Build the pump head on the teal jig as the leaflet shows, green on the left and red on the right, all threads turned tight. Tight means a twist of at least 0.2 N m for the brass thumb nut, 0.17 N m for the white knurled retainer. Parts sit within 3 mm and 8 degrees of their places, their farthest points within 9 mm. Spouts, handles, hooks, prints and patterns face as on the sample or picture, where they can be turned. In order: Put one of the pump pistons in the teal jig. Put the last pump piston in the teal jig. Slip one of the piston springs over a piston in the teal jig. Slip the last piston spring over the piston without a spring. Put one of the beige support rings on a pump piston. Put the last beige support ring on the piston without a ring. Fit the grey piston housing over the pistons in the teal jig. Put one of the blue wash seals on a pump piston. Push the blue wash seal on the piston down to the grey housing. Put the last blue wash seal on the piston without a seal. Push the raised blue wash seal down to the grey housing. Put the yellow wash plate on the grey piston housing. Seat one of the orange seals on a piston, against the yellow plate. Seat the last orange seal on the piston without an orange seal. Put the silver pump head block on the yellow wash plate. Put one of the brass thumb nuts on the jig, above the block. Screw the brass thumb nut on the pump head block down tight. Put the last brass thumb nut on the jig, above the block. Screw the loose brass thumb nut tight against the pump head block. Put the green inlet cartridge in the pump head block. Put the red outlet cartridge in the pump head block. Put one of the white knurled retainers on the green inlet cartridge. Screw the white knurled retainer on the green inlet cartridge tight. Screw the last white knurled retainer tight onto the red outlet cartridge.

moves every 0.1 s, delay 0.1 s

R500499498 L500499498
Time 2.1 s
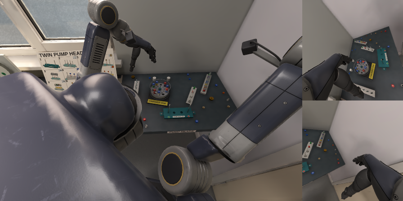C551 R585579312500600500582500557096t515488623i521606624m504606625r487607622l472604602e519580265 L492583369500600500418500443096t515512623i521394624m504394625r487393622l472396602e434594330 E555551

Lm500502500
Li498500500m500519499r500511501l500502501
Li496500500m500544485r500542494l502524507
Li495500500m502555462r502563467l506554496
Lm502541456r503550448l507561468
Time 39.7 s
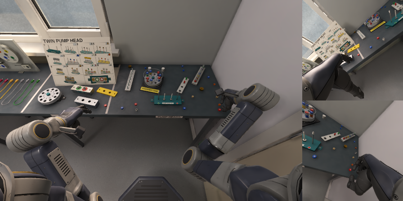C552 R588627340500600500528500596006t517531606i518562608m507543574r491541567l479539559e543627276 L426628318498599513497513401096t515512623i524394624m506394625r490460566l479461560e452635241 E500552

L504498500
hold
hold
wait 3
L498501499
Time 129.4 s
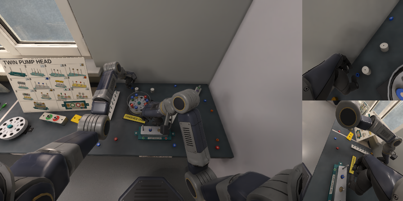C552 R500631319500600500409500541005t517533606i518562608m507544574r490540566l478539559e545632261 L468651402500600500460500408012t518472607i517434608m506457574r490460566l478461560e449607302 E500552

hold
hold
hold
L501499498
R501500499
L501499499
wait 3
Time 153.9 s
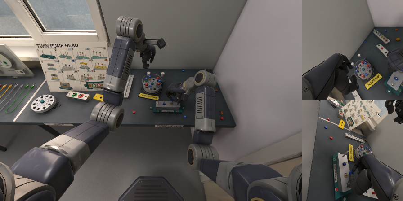C552 R531640361500600500422500562003t518533607i519557607m506544565r490542559l479540553e548625280 L498596382500600500460500408012t518472606i518434608m507456574r490460566l479461560e463597307 E500552

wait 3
Ri500497499
hold
hold
R499500499499500499500
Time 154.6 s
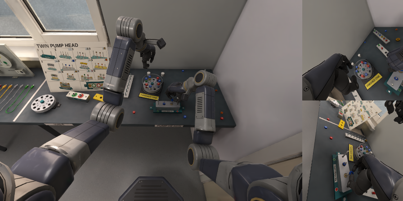C552 R531640361500600500422500563002t518533607i518557608m506544565r490542559l479540553e548625280 L498596382500600500460500408012t518472606i518434608m507456574r490460566l479461560e463597307 E500552

R499500499497500497500
R499500499497499497500
R500500500497499497500
R500500499497500496500
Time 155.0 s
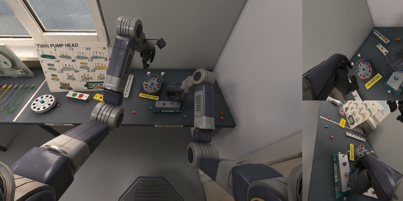C552 R531641360504600496422505562002t518533607i518557608m506544565r490542559l479540553e548624282 L498596382500600500460500408012t518472606i518434608m507456574r490460566l479461560e463597307 E500552

R499500499497500496500
R499500499497500497500
R499500499497500497500
R499500499497500497500
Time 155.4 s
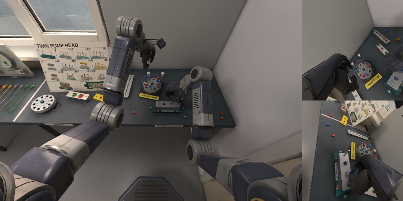C552 R531641360509599491422512562002t518533607i518557608m506544565r490542559l479540553e547623284 L498596382500600500460500408012t518472606i518434608m507456574r490460566l479461560e463598307 E500552

R500500499497500497500
R500500499497500497500
R500500499497500496500
R499500499497500496500
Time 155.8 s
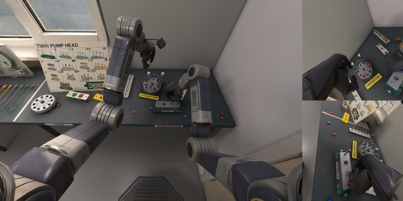C552 R531641360514598487423519561002t518533607i518557608m506544565r490542559l479540553e547621287 L498596382500600500460500408012t518472606i518434608m507456574r490460566l479461560e463597307 E500552

R499501499497500497500
R499501499497500497500
R500502499497500497500
R500504499
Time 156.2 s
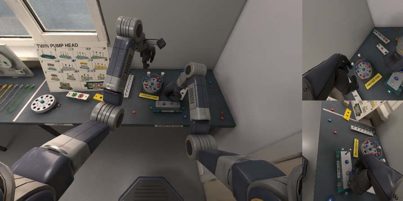C552 R531642360518597483424525560002t518533607i518557608m506544565r490542559l479540553e547620288 L498596382500600500460500408012t518472606i518434608m507456574r490460566l479461560e463597307 E500552

R500505499
R500504499
hold
hold
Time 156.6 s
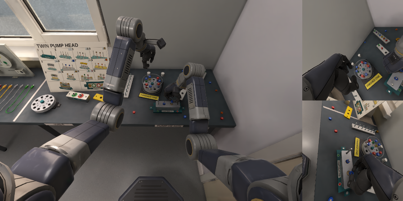C552 R531644360519596481424527559002t518533607i518557608m506544565r490542559l479540553e547620288 L498596382500600500460500408012t518472606i518434608m507456574r490460566l479461560e463597307 E500552

hold
Rt500502499i500499500
Rt500500501i500499500
Rt500498500i500502500
Rt500497500i500503500
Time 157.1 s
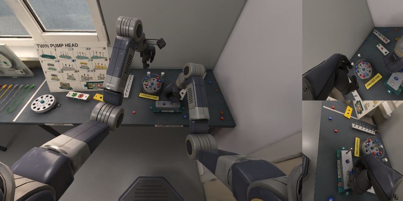C552 R531644360519596481424527559003t518533607i518557608m506544565r490542559l479540553e547620288 L498596382500600500460500408012t518472606i518434608m507456574r490460566l479461560e463597307 E500552

Rt500495501i499505500
Rt500498500i499505500m500499503r500500502l500500502
Rm500499505r500498503
Ri500502500m500500506r500497504
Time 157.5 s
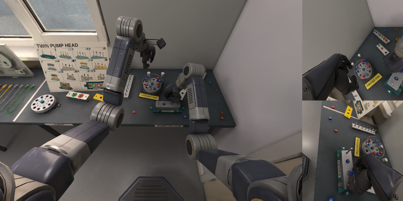C552 R531644360519596481424527559009t518529607i518563608m506544567r490542560l479540554e547620288 L498596382500600500460500408012t518472606i518434608m507456574r490460566l479461560e463597307 E500552

R500497499501500500500t499500499m500500505r500498503l500500502
R500493499502500501500
R500493498503500503500m500500502r500500502l500500502
R500496498504500505500m500500502l500500502
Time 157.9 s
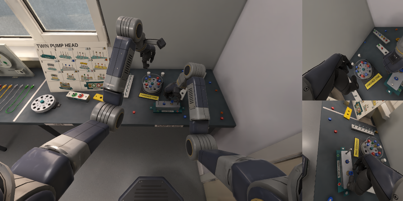C552 R531642360517597484424524560009t517529606i518564608m506543573r490539564l478540557e547621287 L498596382500600500460500408012t518472606i518434608m507456574r490460566l479461560e463597307 E500552

R500498498505500505500
R501499499505500505500r500501502l501499502
R501499499505500505500
R501500499505500505500l500499501
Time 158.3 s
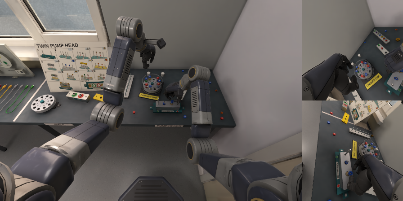C552 R531642360511599490422515561009t517529606i518564608m506543574r491539565l479540559e547622285 L498596382500600500460500408012t518472606i518434608m507456574r490460566l479461560e463598307 E500552

R500499498505500505500
R500500498504500505500
R500499498504500504500
R500500498504500503500
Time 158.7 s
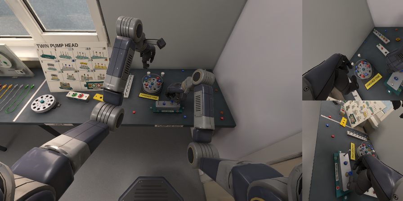C552 R531642360503600498422504562009t517529606i518564608m506543574r491540566l478539559e548625280 L498596382500600500460500408012t518472606i518434608m507456574r490460566l479461560e463597307 E500552

R500500499503500503500
hold
hold
hold
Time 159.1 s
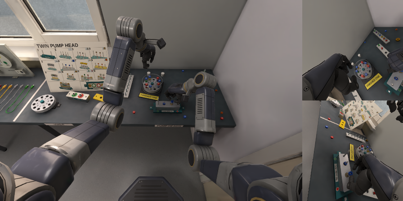C552 R531642360500600500422500562009t517529606i518564608m506543574r491540566l478539559e548626279 L498596382500600500460500408012t518472606i518434608m507456574r490460566l479461560e463597307 E500552

Rt500505500i500495500
R500499499
Ri500495500
Ri500496500
Rt500501500
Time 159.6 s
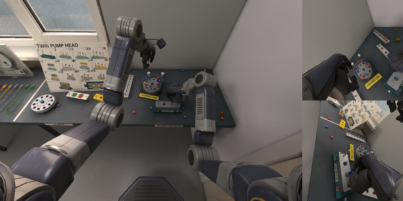C552 R531642360500600500422500562002t517534606i518559608m506543574r491540566l478539559e548626279 L498596382500600500460500408012t518472606i518434608m507456574r490460566l479461560e463597307 E500552

Rt500502500i500498500
Rt500501500
Rt501501499i501497498m500500499r500500499
R500502499t500502500i500500499m500501500r499500500
R500506499t500501499i500498499r500500499
R499510499t500504498i500496498m500500497r500500498l501500498
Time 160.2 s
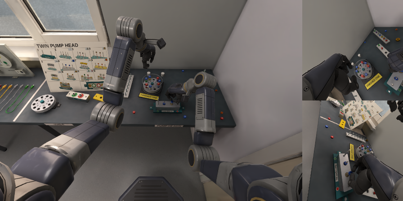C552 R531643360500600500421500562000t518537606i519556607m506544574r490540566l478539559e548626279 L498596382500600500460500408012t518472606i518434608m507456574r490460566l479461560e463597307 E500552

R499511499t501504498i501495498r500500497
R500512498m500500497r500500497l501501497
R500514498t500500501i500499501m500500497r500500497
R500518498m500500497r500500497l500500498
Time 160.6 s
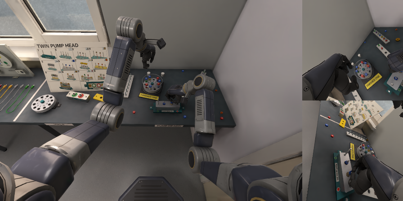C552 R531645361499600502422499562000t518538603i520553604m506544570r490540562l479540556e549627278 L498596383500600501460500408012t518472606i518434608m507456574r490460566l479461560e463598308 E500552

R500522498m500500497r500500497l500500498
R501524497m500500497r500501498l500500498
Rm500500499l500501499
Rt501502500i500498500r499502500
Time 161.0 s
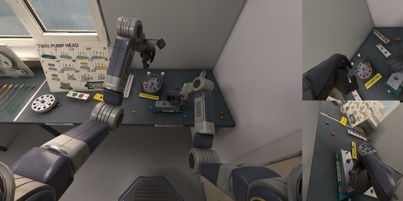C552 R531649361499600501422499562000t517538604i519553605m507544566r490540560l479540554e549627277 L498597383500600500460500408012t518472606i518434608m507456574r490460566l479461560e463597308 E500552

R500508496t501503500i500498501
Rt501504500i500497501m500500499r500501499l500500499
R500510497i500497500m500501498r500501498l500501498
R500512497r500501497
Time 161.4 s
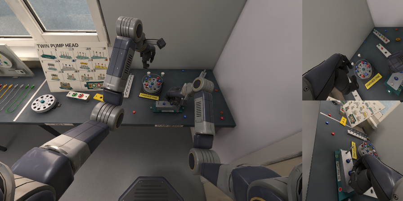C552 R531649361500600501422499562000t517538604i519553605m507544566r490542559l478541553e549627277 L498596383500600500460500408012t518472606i518434608m507456574r490460566l479461560e463597308 E500552

R500514497i500497501m500501498l500501498
Rt501503500i500498501m500500498r500501498
Rt501504500i500497501m500500498
hold
hold
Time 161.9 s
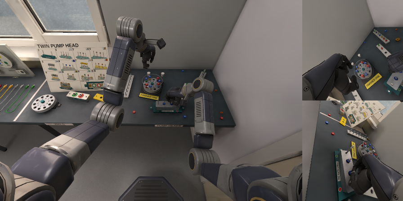C552 R531649362499600502422499562000t517537603i519553604m507545563r490543556l478542551e549627277 L498596383500600500460500408012t518472606i518434608m507456574r490460566l479461560e463598308 E500552

R500516496
R500519496 L500500500
R500519496
Rt501505500i500496501
Rt501506500
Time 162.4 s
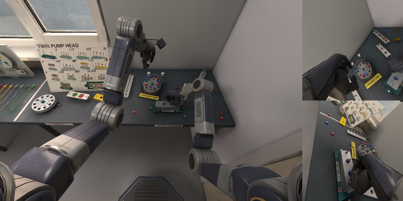C552 R531650362499600502422498562000t517537603i520553604m507545563r490543556l478542551e549628278 L498596383500600501460500408012t518472606i518434608m507456574r490460566l479461560e463598309 E500552

Ri501495500
Rt502507499
Lt500503504i499496506m499500504
Lt500513514i500484516m499497522
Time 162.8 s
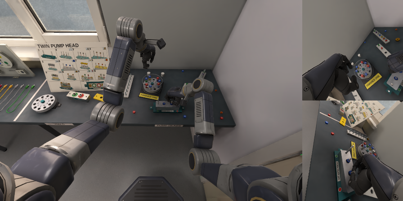C552 R531650362499600502422498562000t518537603i520553604m507545563r490543556l478542551e549627278 L498596383500600500460500408013t518473607i517433609m506456575r490460566l479461560e463598309 E500552

Lt501527517i502470516m498476542
Lt498532512i505468509m499452543
Lt499526503i506479501m499443527
Lt497514499i505491499m502464508
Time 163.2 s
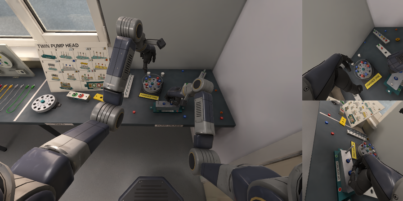C552 R531650362499600502422498562000t518537603i520553604m507545563r490543556l478542551e549627278 L498596383500600501460500408087t517506625i521396625m504413625r490460566l479461560e463598309 E500552

Lm502481500
Lt499502499
R500500500500500500500 Li500499500
hold
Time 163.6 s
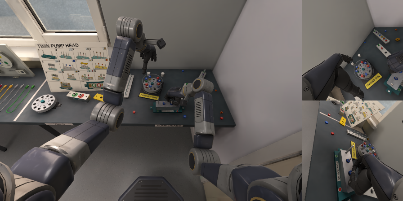C552 R531649362499600501422498562000t518537604i520553605m507545563r490543556l478542551e549627278 L498596383500600500460500408096t515512623i524394624m506394625r490460566l479461560e463597308 E500552

Rt501507498
Ri500494497
hold
hold
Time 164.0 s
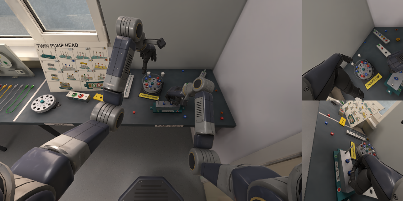C552 R531649362499600502422498562000t517538605i519553606m507545563r490543556l478542551e549627277 L498596382500600500460500408096t515512623i524395625m506394625r490460566l479461560e463597308 E500552

hold
R500500500
hold
R500500499
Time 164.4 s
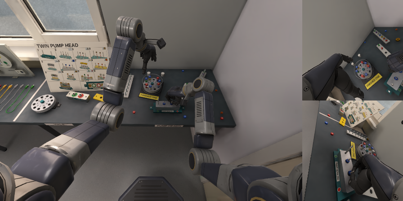C552 R531649362499600502422498562000t517538605i519553606m507545563r490543556l478542551e549627277 L498596382500600500460500408096t515512623i524395625m506394625r490460566l479461560e463597308 E500552

hold
Rt501507497 Lt500498501i500501500m500501500
Rt500503499i500497499 L495503499t500485502i500510501m500510500
Rt500499500i500501500 L488508498t500483501i500511500m500513500
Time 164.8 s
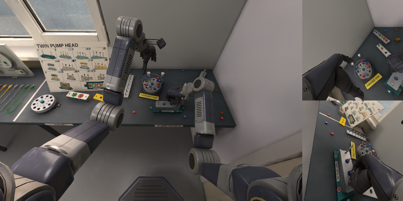C552 R531649361499600502422498562000t517538605i519553606m507545563r490543556l478542551e549627277 L498597382500600500460500409095t515508624i524399626m506397625r490460566l479461560e462598307 E500552

Rt500498500i500502500 L478514498i500509499m500512500
Rt500497500i499503500 L469519498500499500500t500490499i500509499m500512500
R499501498499500499500t500495502i499504500 L463523498t500493500i500511500m500512500
R499501495498500498500t500496500i499504500 L460526497500499500500t500490500i500504500m500503500
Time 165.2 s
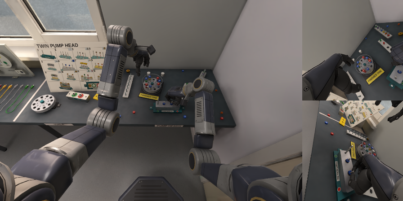C552 R531649361499600501422499562000t517536605i519555606m507545563r490543556l478542551e549627277 L485605382500600501461500408062t515491624i524414625m506414625r490460566l479461560e456605304 E500552

R501492495t500496500 L458528497t501477498i499509500m500508499r500499498l500500498
R504478497500502500500t501496500i500502500 L458528497500499500500t500496500i500503500m500503500r500499500l500500499
R509468499500505500500t500500501i499503501m500499504r500499502l500499501 L458527497500498500500t501488498i500510499m500511498r500500498l500500498
R515470499500508500500m500499506r500500504l501498505 L458527497t499512501i501498500m500499501r500501501l500500501
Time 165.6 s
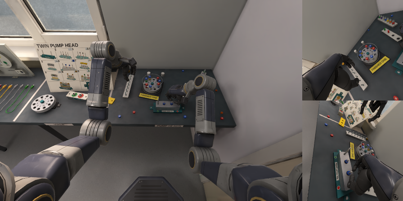C552 R533641360501600500424500565005t518532605i518559606m507544564r490543556l478542551e549626279 L467617381500600500462500407042t516478624i523421625m506421625r490459565l479461558e449613297 E500552

R520477499500511500500t500501501m500500506r500499504l500499503 L458527497500499500500
R522486499499512500500i500501501m500500506r500498506l501499505 L459527497r500500502
R525492500499514500500m500500505r500498505l501499504 L459527498500499500500t500504500
R528495500500516500500m500499504r500499504 L458527498
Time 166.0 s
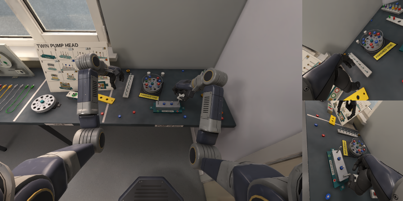C552 R543634360500600499437501578005t518533606i518561607m507544572r490541563l479540557e550625280 L449629381500600500464500407055t515488624i524418625m506418626r490460566l479461559e442618292 E500552

R530497499500517500500m500500502l500500502 L458527497500499500500
R532497499500517500500r500500502l500500501 L459527497500498500500
R533496499500517500500l500500501 L463526497
R533496499499518500500m500500501 L468524497
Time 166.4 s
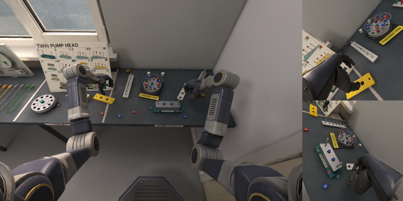C552 R557633360500600499459501591005t518533606i518561608m507543574r490540566l479539559e552626279 L431641380500600500465500406055t515488624i524418625m506418626r490460566l479461559e437620288 E500552

R533496500499518500500 L478520498
R533496500500518500500 L490516499
R533496499500518500500 L498510499
R533496499500517500500
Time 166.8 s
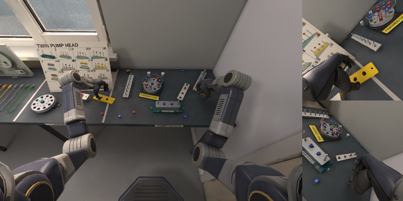C552 R569631360499600498482501598004t518533606i518561608m507543574r490540566l479539560e554626280 L425648380500600500465500406055t515488624i524418625m506418626r490460566l479461559e436620287 E500552

R532496499500517499500
R532497499499518499500
R530496500500517500500
R526496500500514500500
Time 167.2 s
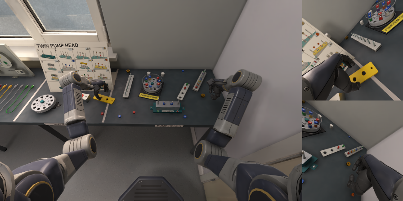C552 R585630361499600498512502599004t518533606i518561608m507543574r490540566l479539560e556624282 L425649380500600500465500406055t515488624i524418625m506418626r490460566l479461559e436621286 E500552

R520498499500511500500
R514498499500508500500
R508498499500504499500
R503499499
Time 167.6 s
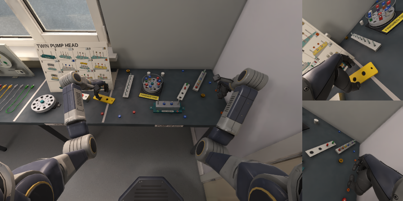C552 R592629361498600498524502597004t518533606i518561608m507543574r490540566l479539560e557624283 L425649380500600500465500406055t515488624i524418625m506418626r490460566l479461559e436621286 E500552

hold
R499500499500500500500
hold
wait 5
L499507497500499500500
